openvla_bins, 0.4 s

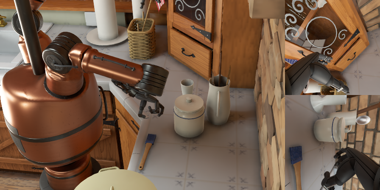R 38 93 1560, 10 99 0, 99 -10 4, 31, tips 13 10 91, 13 70 91, 6 36 63, -9 34 55. L 37 -425 1804, 7 82 57, -82 37 -43, 81, tips 13 10 103, 18 -89 104, 3 -89 105, -11 -90 102. Camera 1986, -7 -82 -57

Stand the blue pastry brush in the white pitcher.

123 181 159 140 166 156 100 128 128 128 128 128 128 128 128 128 128 128 128 128 128 128 128 128 128 255 128 128 128 128 128 128 128 128 128 128 128 128
